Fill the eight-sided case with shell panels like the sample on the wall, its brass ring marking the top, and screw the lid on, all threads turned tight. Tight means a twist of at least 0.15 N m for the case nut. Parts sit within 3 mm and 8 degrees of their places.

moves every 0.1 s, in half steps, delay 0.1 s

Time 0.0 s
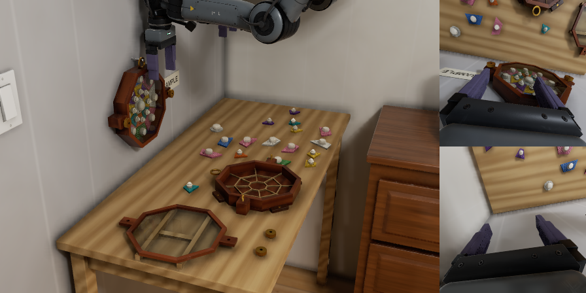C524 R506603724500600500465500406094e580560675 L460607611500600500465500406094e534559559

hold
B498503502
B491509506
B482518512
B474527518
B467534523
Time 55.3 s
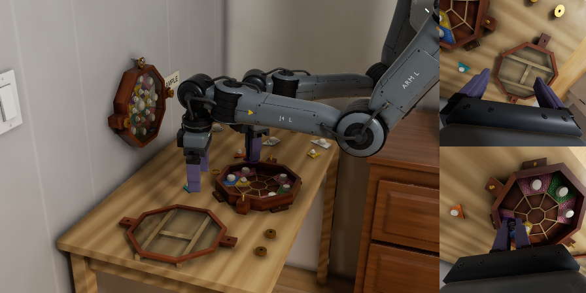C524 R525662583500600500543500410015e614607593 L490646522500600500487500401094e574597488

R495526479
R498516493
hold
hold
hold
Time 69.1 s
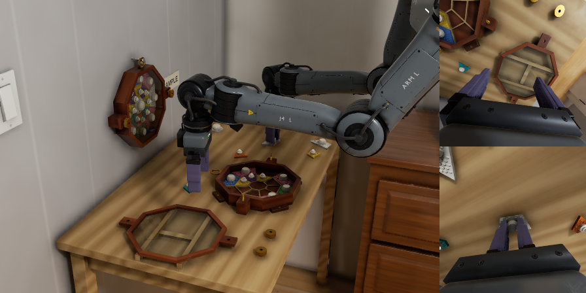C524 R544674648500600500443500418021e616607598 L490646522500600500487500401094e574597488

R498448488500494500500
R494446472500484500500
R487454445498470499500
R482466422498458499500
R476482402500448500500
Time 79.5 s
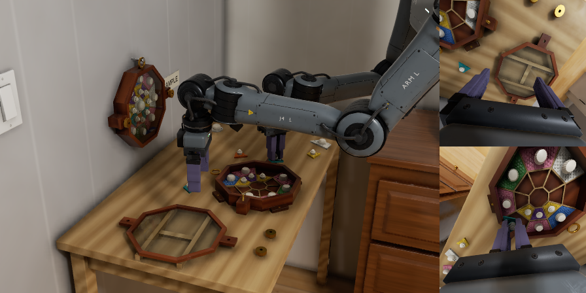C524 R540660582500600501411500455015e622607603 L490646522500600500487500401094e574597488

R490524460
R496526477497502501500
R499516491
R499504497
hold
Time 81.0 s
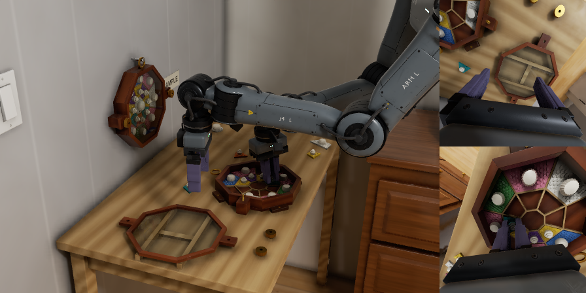C524 R537672573508600503410508458015e615607591 L490645522500600500487500401094e574597488

R504506501493502517500
hold
R499502502500500500500
hold
hold
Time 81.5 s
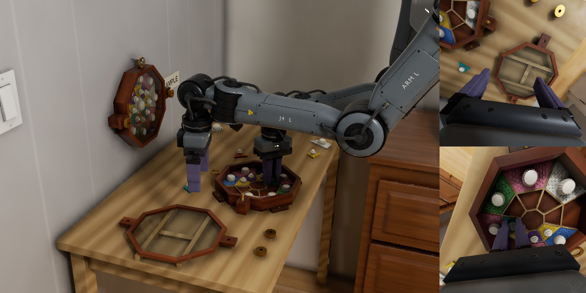C524 R538673573500600500409500458015e620608587 L490646522500600500487500401094e574597488

R500502500500500500510
R500502500500500500509
hold
hold
R500498500
R500490500
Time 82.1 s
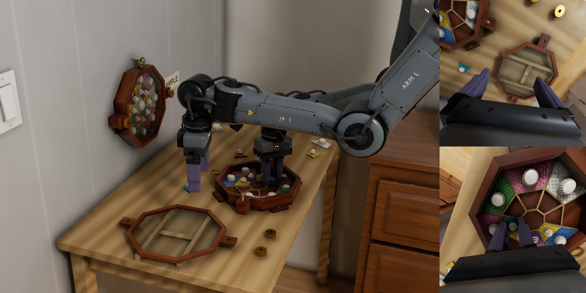C524 R538673573500600500409500458024e621608587 L490646522500600500487500401094e574597488

R500480500
R499464502
R499454502
R500456500
R501464498
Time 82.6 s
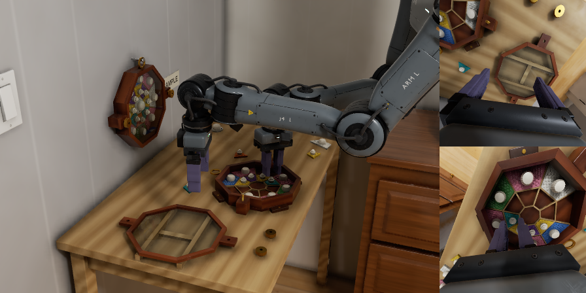C524 R538666573500600500409500458024e619608594 L490646522500600500487500401094e574597488

R501476498
R500486500
hold
hold
hold
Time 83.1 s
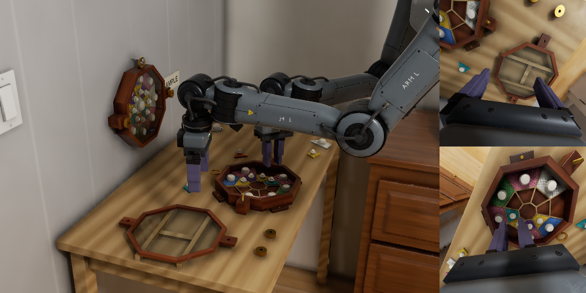C524 R538660573500600500409500458024e617607600 L490646522500600500487500401094e574597488

B504497503
B514489513
R497498503 B526481526
B535475535
B537473536
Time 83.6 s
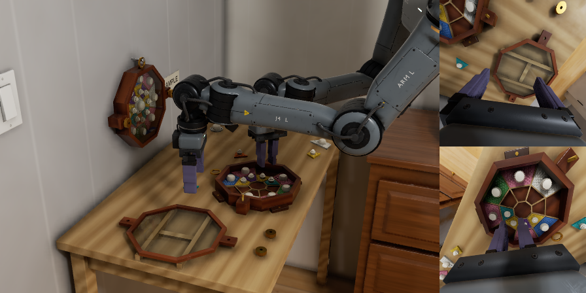C524 R531660574500600500411500455024e609607605 L486646522500600500491500400094e570597491

B531477530
B519486519
hold
hold
hold
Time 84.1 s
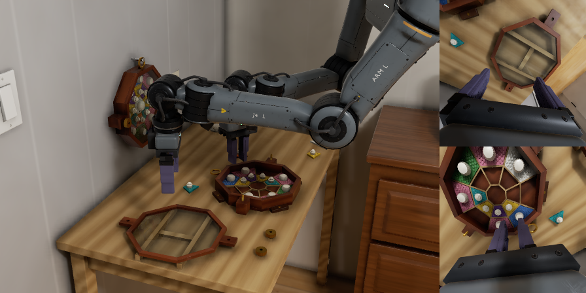C524 R514659577500600500415500447024e590607614 L474645520500600500500500400094e562597497

hold
hold
hold
hold
hold
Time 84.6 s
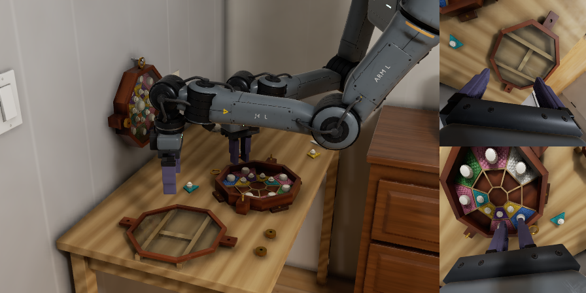C524 R515660576500600500415500447024e590607613 L475646520500600500500500400094e562597496

R500502515500490500510
R500504532500476500500
R501504556500456500500
R503504579500438500500
R504502598500424500500
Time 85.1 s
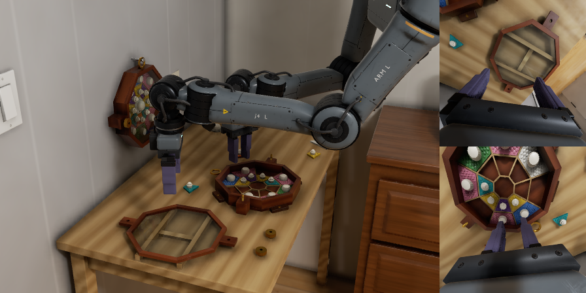C524 R515660583500600500427500431034e594608614 L475646520500600500500500400094e562597496

R503502611500414500500
R503506611500414500500
R503510602502420501500
R503514585502432501500
R503516564500448500500
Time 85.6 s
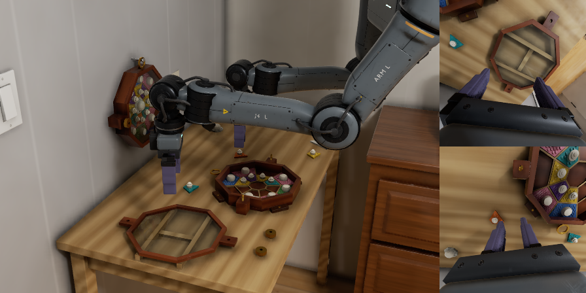C524 R516662613500600500496500400034e605608613 L475646520500600500500500400094e562597496

R502516539500468500500
R498516521502484501500
R499510508502494501500
hold
R500500500500500500500
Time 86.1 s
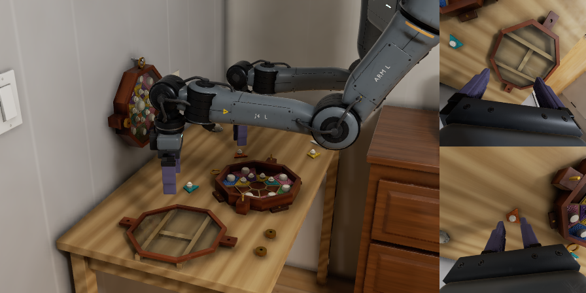C524 R516666623500600500525500403034e605608610 L475646520500600500500500400094e562597496

hold
R500502500
R498520499
R498538499500502500500
R500540500
R500534500500500500466
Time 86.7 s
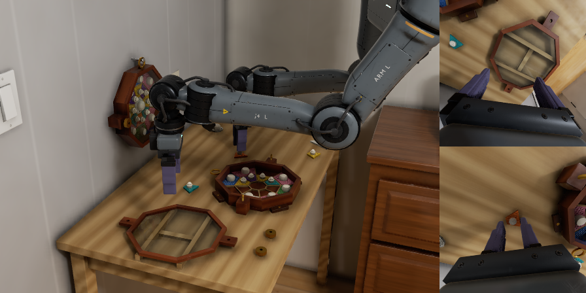C524 R516672623500600500524500403034e604609608 L475646520500600500500500400094e562597496

R500520500
hold
hold
hold
hold
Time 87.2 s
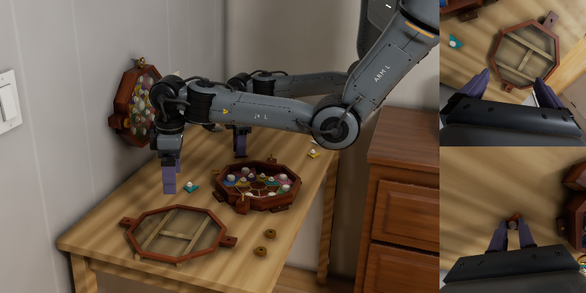C524 R516675623500600500524500403018e604608607 L475646520500600500500500400094e562597496

hold
hold
R500498500
R500480500
R501458498
R505448487500494500500
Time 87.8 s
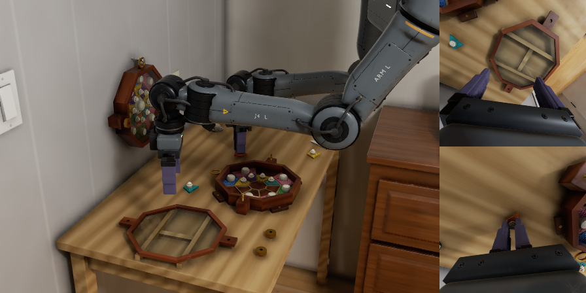C524 R516670623500600500524500403015e605608609 L475646520500600500500500400094e562597496

R512446470500486500500
R520454445500474500500
R528464425500462500500
R536480404500454500500
R540496393498448499500
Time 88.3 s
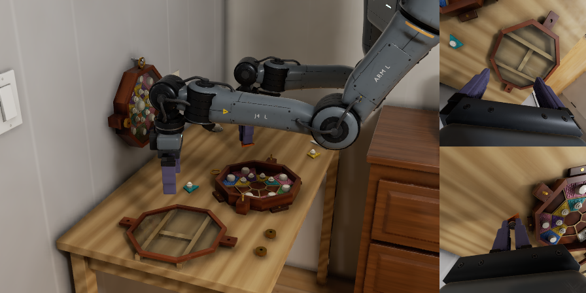C524 R522659609500600501547501411015e611608612 L475646520500600500500500400094e562597496

R543502386498444499500
R541500387498444499500
R538504393498448499500
R535508400498452499500
R530514419500460500500
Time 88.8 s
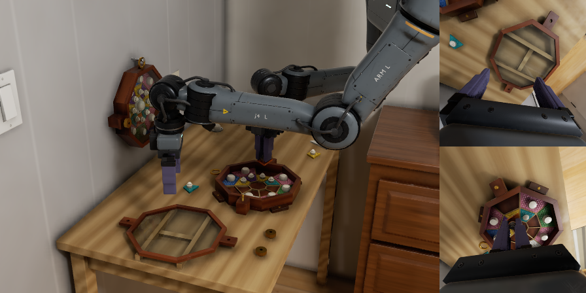C524 R533660578500600500584500446015e616607615 L475646520500600500500500400094e562597496

R522522438500470500500
R514526460498480499500
R506526479498490499500
R503516493
R499504497499498502500
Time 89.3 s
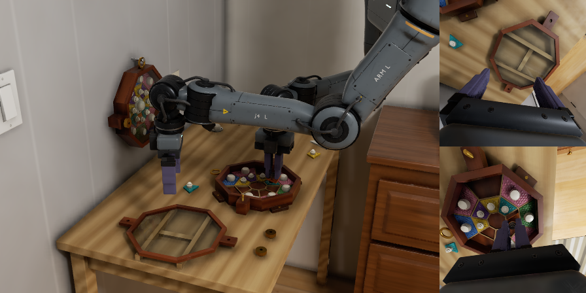C524 R538666566500600500594500465015e614608615 L475646520500600500500500400094e562597496

R498500499
R500500500500500500500
hold
hold
R500500500
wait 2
R500512500495498485500
R503524499490496472500
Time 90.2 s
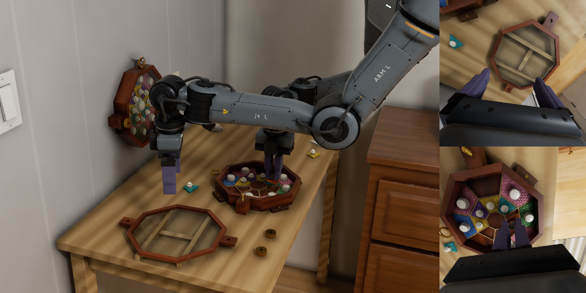C524 R538666566501600500594499466015e614608615 L475646520500600500500500400094e562597496

R502526494491498479500
R500520500
R496514505
R495508502502500505500
R496506499506500517500
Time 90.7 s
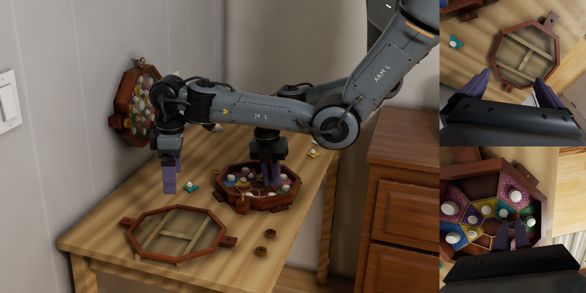C524 R538672565513599495594486467015e613608603 L475646520500600500500500400094e562597496

R502508501509500525500
R502506501506500517500
hold
hold
hold
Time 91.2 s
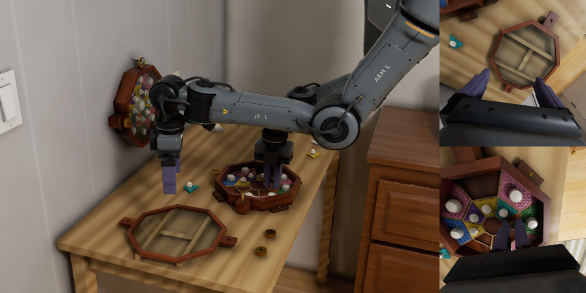C524 R538673565500600500594500467015e613608615 L475646520500600500500500400094e562597496

R502502501500500500510
R502502501500500500509
hold
hold
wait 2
R498496499
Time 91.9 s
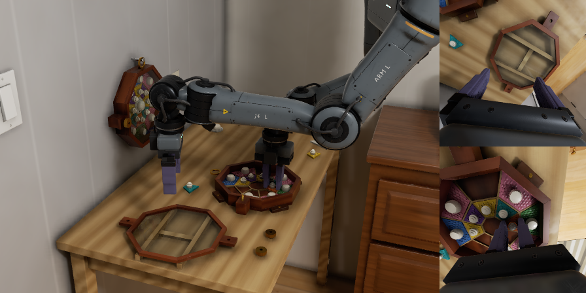C524 R538673565500600500594500467024e613608615 L475646520500600500500500400094e562597496

R500476500
R498456499500500500510
R487452501
R470456501500504500500
R445468502500508500500
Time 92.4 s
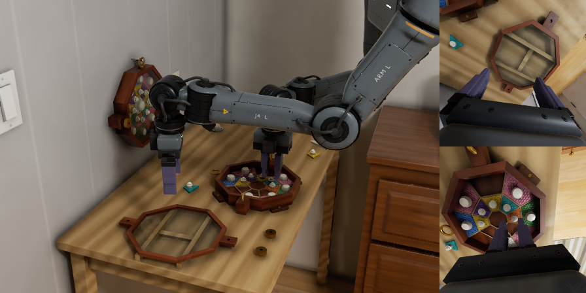C524 R536664566500600500594500467024e613608615 L475646520500600500500500400094e562597496

R423482504500510500500
R403492505500512500500
R390498506500514500500
R386500506500514500500
R386500506500514500500
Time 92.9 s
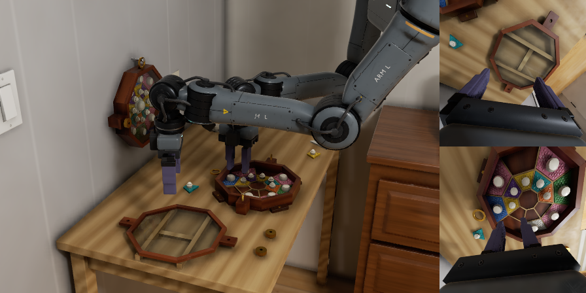C524 R508661567500600500589500455034e591607603 L475646520500600500500500400094e562597496

R392504507500514500500
R401508506501514503500
R419512504501512503500
R438514504500508500500
R462516502500504500500
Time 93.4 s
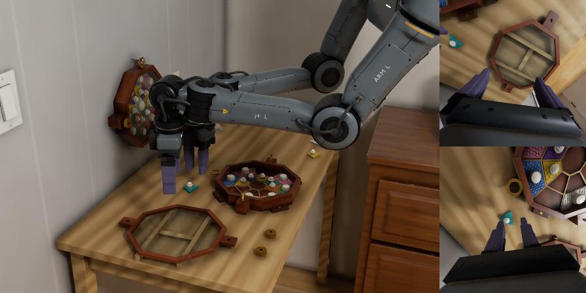C524 R484663568501600500584500445034e571601597 L475646520500600500500500400094e562597496

R480516501
R494510500499502502500
hold
hold
R503522503
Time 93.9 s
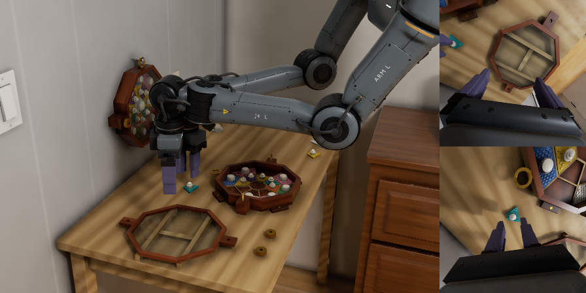C524 R480665568500600500583500444034e566598595 L475646520500600500500500400094e562597496

R505542504502498501500
R504544501
R500534500500500500466
R498518499
hold
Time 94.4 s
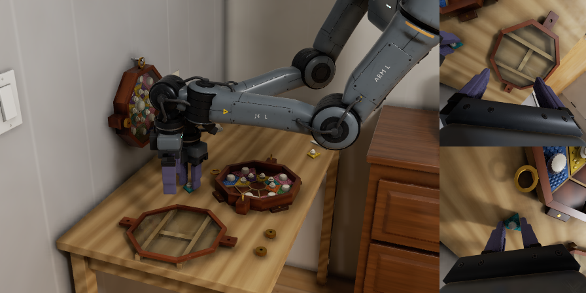C524 R481675568500600500583500444034e564598595 L475646520500600500500500400094e562597496

R500500500
hold
hold
R500498500
R500480500
R503458499
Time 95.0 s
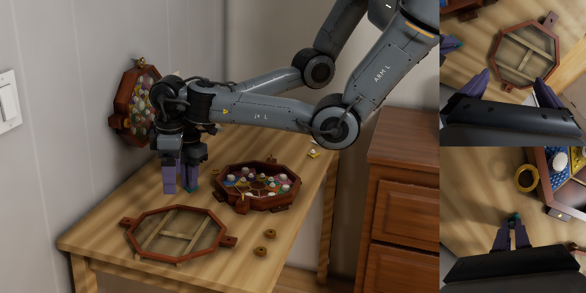C524 R481675568500600500583500444015e564598595 L475646520500600500500500400094e562597496

R513448499500504500500
R527446496500508500500
R549454491500514500500
R569466489501520498500
R588482485501526498500
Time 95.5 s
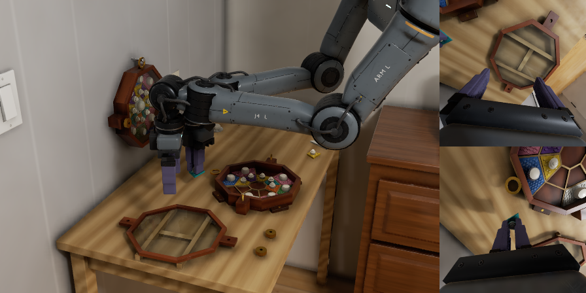C524 R487661567499600500579501439015e573602597 L474646520500600500500500400094e562597496

R597496483501530498500
R604502483501532498500
R604502483498532499500e566514539
R597504483498530499500e557508542
R590510484501526498500e549506539
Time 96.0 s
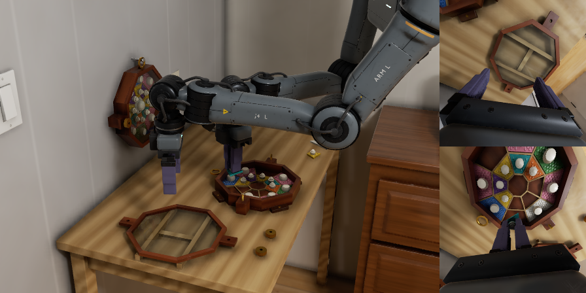C524 R516659562499600500557500418015e595608608 L475646520500600500500500400094e562597496

R574516488501522498500
R556522490500518500500
R533526492500512500500
R519526497
R507516498
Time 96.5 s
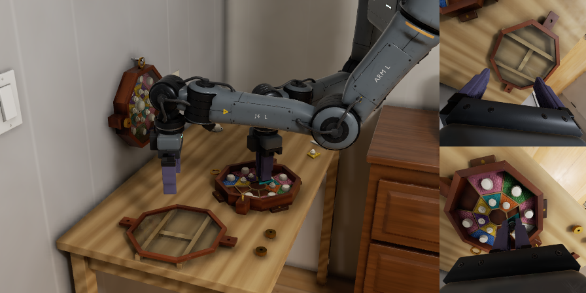C524 R532665559500600500542500409015e603609612 L475646520500600500500500400094e562597496

hold
hold
hold
R497512497485502494500
R497524497473502487500
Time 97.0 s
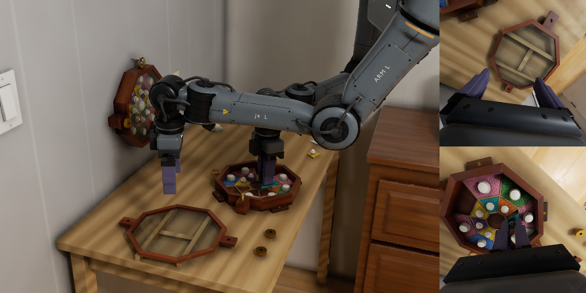C524 R532666559500600499542499409015e604609612 L475646520500600500500500400094e562597496

R506528496480500490500
R502522501
R497512507
R496506505506500502500
R498506499516500508500
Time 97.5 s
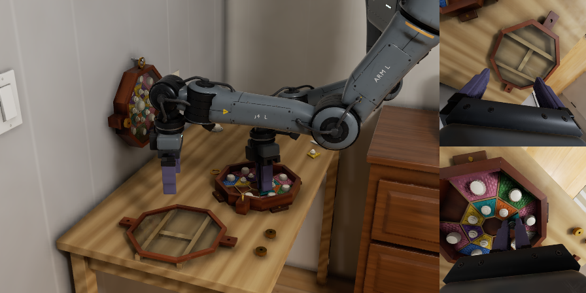C524 R532672560506599487541486410015e612608598 L475646520500600500500500400094e562597496

R501508498523500511500
R501506503517500507500
R500502500
hold
hold
R500502500500500500510
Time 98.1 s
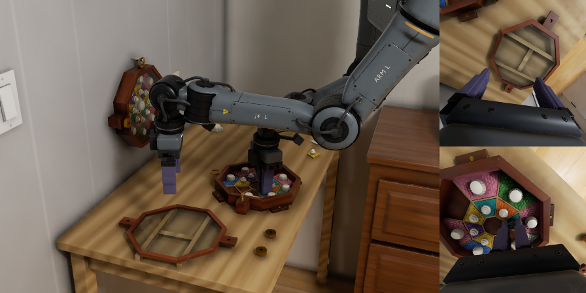C524 R532673559500600500541500409014e605609609 L475646520500600500500500400094e562597496

hold
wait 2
R501500498
hold
R500486500
R500464500
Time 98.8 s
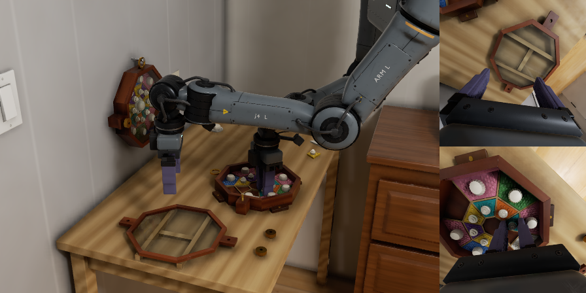C524 R532673559500600500542500409024e605609609 L475646520500600500500500400094e562597496

R501452509500506500510
R504454523500516500500
R510464545500532500500
R518476569500550500500
R523488593500566500500
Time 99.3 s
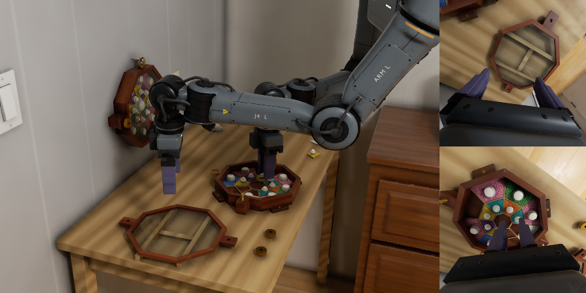C524 R533662565500600500529500404034e605608616 L475646519500600500500500400094e562597496

R527496610501580498500
R528500619501588498500
R529502623500590500500
R529502621502588501500
R529502621503588499500e540490501
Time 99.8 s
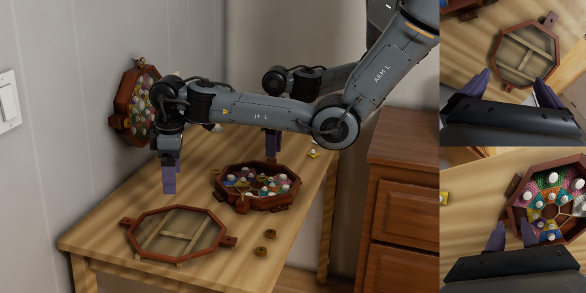C524 R540660595500600499454499411034e620605626 L475646520500600500500500400094e562597496

R527502622500588500500e532492489
R527502621500590500500e523496481
R528502619501590498500e516500472
R529502623503588499500e506502468
R529502623503588499500e493506469
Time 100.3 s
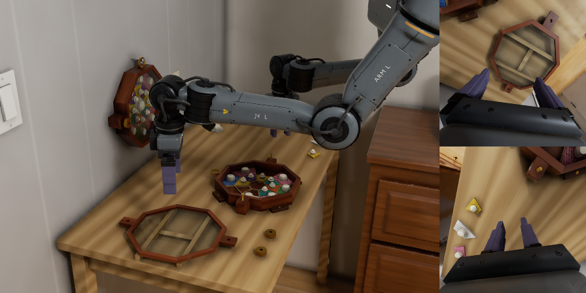C524 R548660629500600499403499477034e629604620 L475646520500600500500500400094e562597496

R529500623501590498500e477508476
R529502623501590498500e467510491
R529502623503588499500e459510501
R529502621502588501500
R529502621500588500500e445506530
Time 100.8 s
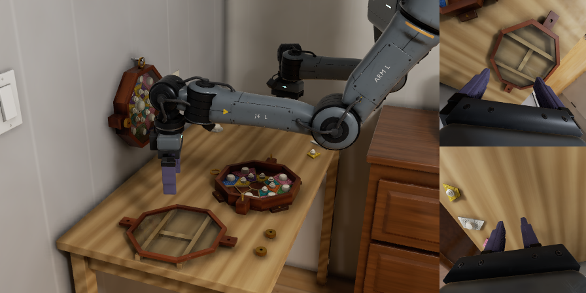C524 R557660663500600500419500559034e622606615 L475646520500600500500500400094e562597496

R527502622501588498500e444502544
R529500623501590498500e440498549
R528502619500588500500
R527508612500582500500
R522512597503570499500e428484551
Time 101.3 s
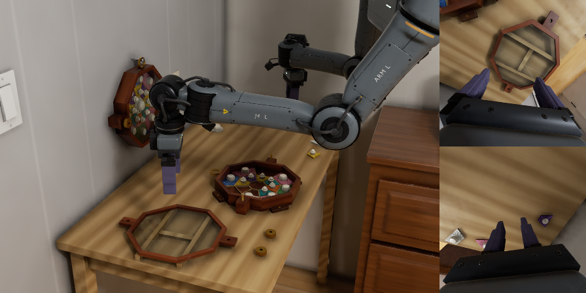C524 R565660697500600499492501600034e605606627 L475646520500600500500500400094e562597496

R517516576503556499500e436482537
R512520552501540498500e448484529
R505520530501522498500
R501516513500510500500
hold
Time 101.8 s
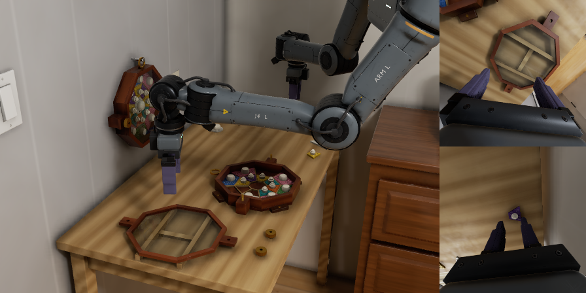C524 R569664716500600500539500592034e589602638 L475646520500600500500500400094e562597496

hold
hold
hold
R500500500
R501512503
R502532505500496500500
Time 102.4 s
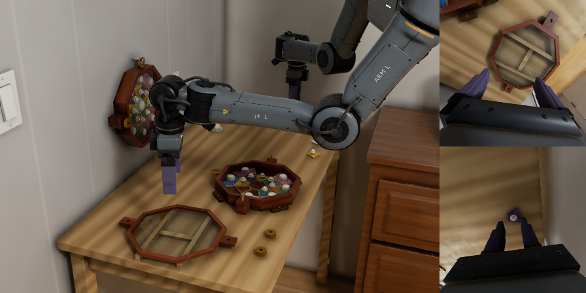C524 R569665717500600500540500592034e588602638 L475646520500600500500500400094e562597496

R499542502
R498540499
R500528500501498498465
hold
R499502502502500501500
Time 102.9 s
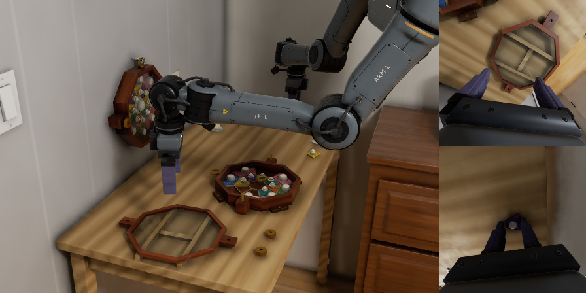C524 R569675717500600500538500593034e581600637 L475646520500600500500500400094e562597496

R500500500
hold
hold
hold
hold
R500488500
